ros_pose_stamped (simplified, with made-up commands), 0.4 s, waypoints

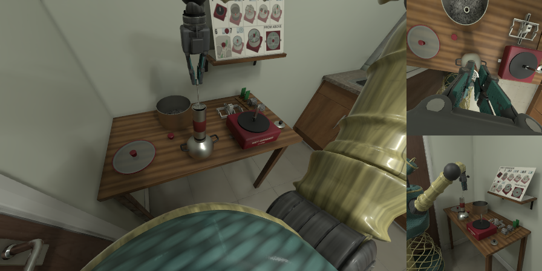R 582 -230 392, 8 -2 -100, -25 -97 0, 13. Camera 122 -36 602, 62 -30 -72, -44 -90 0
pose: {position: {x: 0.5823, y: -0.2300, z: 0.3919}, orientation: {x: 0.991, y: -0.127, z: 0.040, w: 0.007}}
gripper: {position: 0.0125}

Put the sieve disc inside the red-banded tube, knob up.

pose: {position: {x: 0.5662, y: -0.2259, z: 0.3633}, orientation: {x: 0.986, y: -0.127, z: 0.109, w: 0.018}}
gripper: {position: 0.0072}
